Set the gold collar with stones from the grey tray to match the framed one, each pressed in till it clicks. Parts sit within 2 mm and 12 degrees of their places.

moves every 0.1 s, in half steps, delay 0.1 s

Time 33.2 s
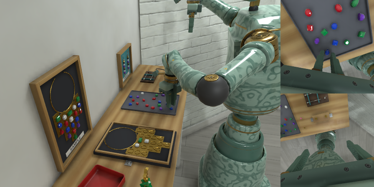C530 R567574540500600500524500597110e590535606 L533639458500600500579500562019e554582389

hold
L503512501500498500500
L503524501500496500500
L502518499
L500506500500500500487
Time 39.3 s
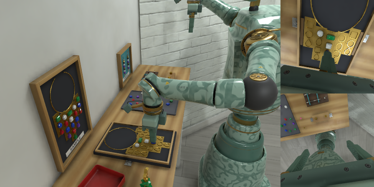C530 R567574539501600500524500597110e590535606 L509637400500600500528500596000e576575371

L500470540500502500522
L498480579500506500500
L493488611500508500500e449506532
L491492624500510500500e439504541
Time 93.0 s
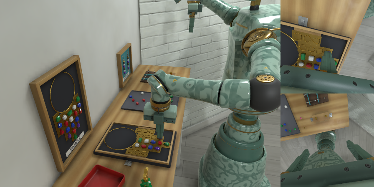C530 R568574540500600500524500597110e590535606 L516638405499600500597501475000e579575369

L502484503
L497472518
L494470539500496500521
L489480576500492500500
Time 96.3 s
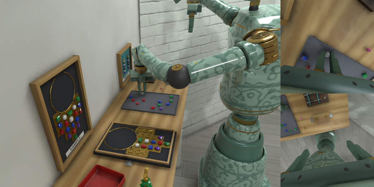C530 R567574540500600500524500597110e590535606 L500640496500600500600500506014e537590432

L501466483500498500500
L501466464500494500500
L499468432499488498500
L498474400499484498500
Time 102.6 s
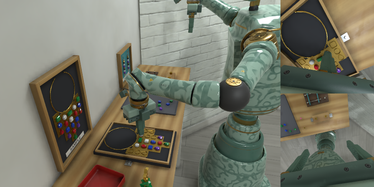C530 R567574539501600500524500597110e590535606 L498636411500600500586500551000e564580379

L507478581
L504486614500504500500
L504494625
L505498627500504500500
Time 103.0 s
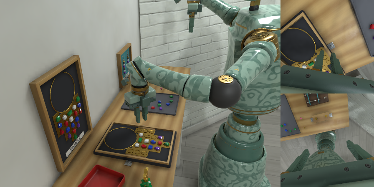C530 R567574540500600500524500597110e590535606 L499632430500600500587500549020e555581387

L508500628
L508500628503504501500
L505506620503504501500
L505512608500504500500
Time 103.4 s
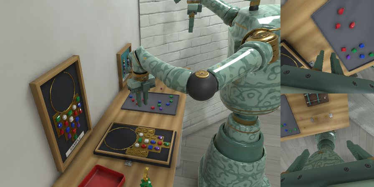C530 R567574540500600500524500597110e590535606 L501632458500600500589500546020e544583403

L506518588
L505520568503502501500
L504524543
L502522525
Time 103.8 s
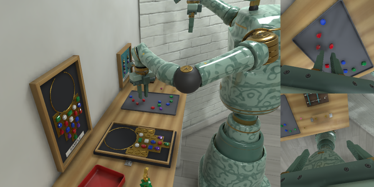C530 R567574540500600500524500597110e590535606 L502636476500600500590500544020e539586415

L501514513
hold
hold
hold
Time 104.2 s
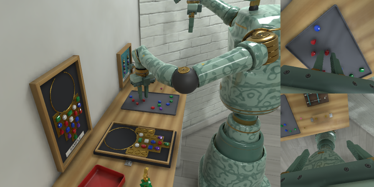C530 R567574540500600500524500597110e590535606 L502639479500600500590500544020e539587416

hold
hold
L501500497
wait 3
L502512499500502500500
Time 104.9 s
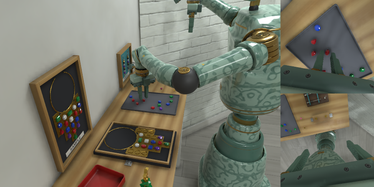C530 R567574540500600500524500597110e590535606 L502639479500600501590500544020e539587416

L502522499500504500500
L502516499
L502506499500500500486
hold
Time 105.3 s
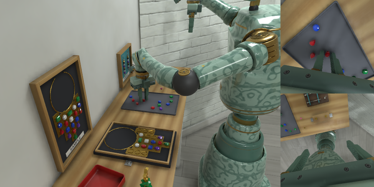C530 R567574540500600500524500597110e590535606 L502642478500600501590500543020e540589416

hold
L501498502
L501496502
L500486500
L501472497
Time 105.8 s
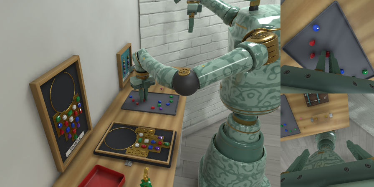C530 R567574540500600500524500597110e590535606 L502642479500600500590500543011e540588416

L503464482500494500500
L504464457500486500500
L503468420500472500500
L504474384499458498500e538482414
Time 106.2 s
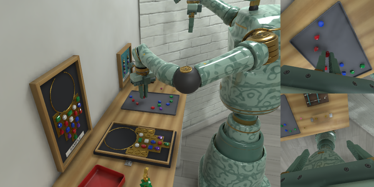C530 R567574540500600500524500597110e590535606 L502634469500600500585500553011e542583407

L506484368499452498500
L508496367497452499500
L506498368497454499500
L506500371500454500500
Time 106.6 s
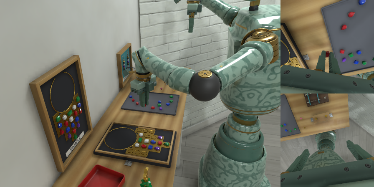C530 R567574540500600500524500597110e590535606 L503632440500600500560500580011e554580388

L505502378500456500500
L505506388497460499500
L504512410497468499500
L505514430498476501500
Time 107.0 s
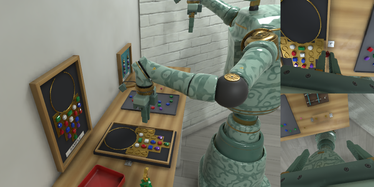C530 R567574539500600500524500597110e590535606 L504634416500600500534500594011e566577377

L503514453500484500500
L502516473500490500500
L501510487
hold
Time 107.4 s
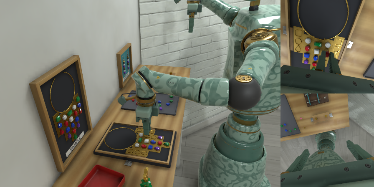C530 R567574539500600500524500597110e590535606 L504637408500600500526500597011e569577375

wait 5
L501498502
hold
hold
L500500500
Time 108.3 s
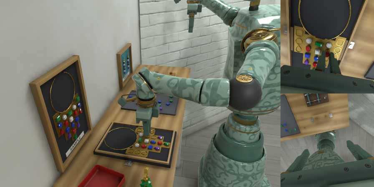C530 R567574540500600500524500597110e590535606 L504637409500600500526500597011e569577375

hold
L502508499
L503516501
L503514501
L500508500
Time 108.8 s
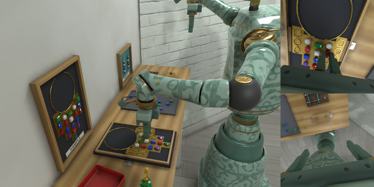C530 R567574539500600500524500597110e590535606 L505639408500600500526500597011e569578375

L500504500
L500504500500500500510
L500504500500500500507
hold
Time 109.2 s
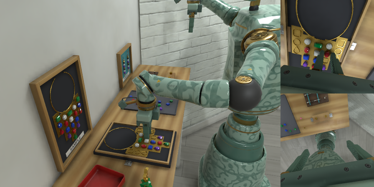C530 R568574540500600500524500597110e590535606 L505640409500600500526500597018e569578375

hold
L500500500
L500492500
L500482500
L500482500
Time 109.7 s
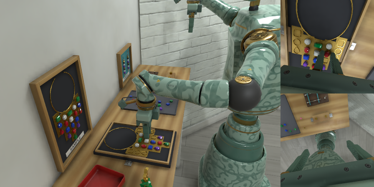C530 R567574540500600500524500597110e590535606 L505637408500600500526500597018e569577375

hold
hold
L500500500500500500482
hold
hold
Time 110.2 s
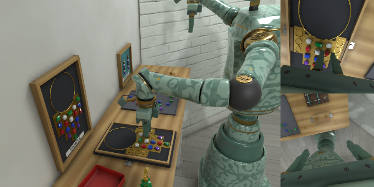C530 R567574540500600500524500597110e590535606 L504637409500600500526500597000e569577375

hold
L502502499
L502512499
L502520499
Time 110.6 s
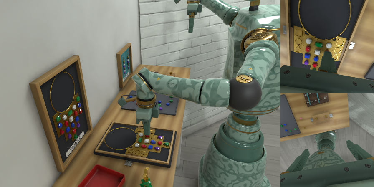C530 R567574540500600500524500597110e590535606 L505638408500600500526500597000e569577375

L501524502
L501530502
L500530500
hold
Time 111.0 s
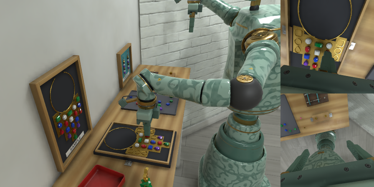C530 R568574540500600500524500597110e590535606 L505638408499600500525500597000e569578375

hold
hold
L500506500
L502484503
